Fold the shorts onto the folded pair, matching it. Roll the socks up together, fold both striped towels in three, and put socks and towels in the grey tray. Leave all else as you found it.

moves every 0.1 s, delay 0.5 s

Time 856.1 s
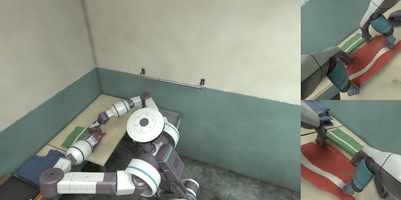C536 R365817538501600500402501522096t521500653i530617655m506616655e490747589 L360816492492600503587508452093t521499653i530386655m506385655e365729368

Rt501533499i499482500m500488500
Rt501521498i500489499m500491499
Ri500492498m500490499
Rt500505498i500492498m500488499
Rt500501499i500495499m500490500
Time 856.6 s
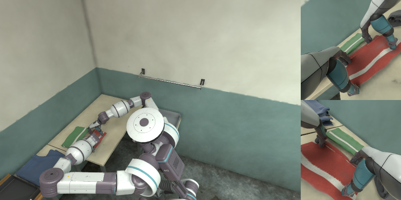C536 R366817538502600500402502522090t521504654i530612656m506617654e490747589 L360816492492600503587508452093t521499653i530386655m506385655e365729368

R499501500t500499500m500493500
Rm500496501
Rt500498501
hold
Ri500499501m500498500
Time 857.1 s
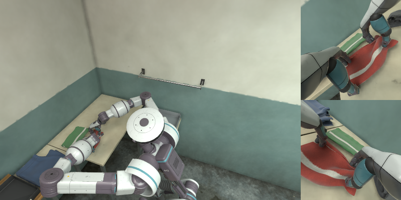C536 R366817538502600500402502522047t522529652i529593654m506600654e490747589 L360816492492600503587508452093t521499653i530386655m506385655e365729368

hold
hold
Rm500498500
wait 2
R500499501e500496500
R500497501
R500495500t499499500
R500494500
R500494500m500499500
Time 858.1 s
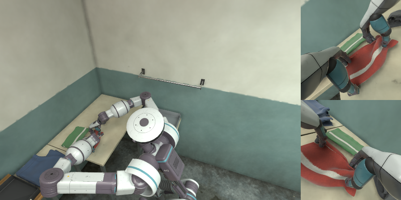C536 R365817538501600500402501522046t522527653i529592655m506594655e490747589 L360816492492600503587508452093t521499653i530386655m506385655e365729368

R500494500
R500494500
R500495500
R500497500
hold
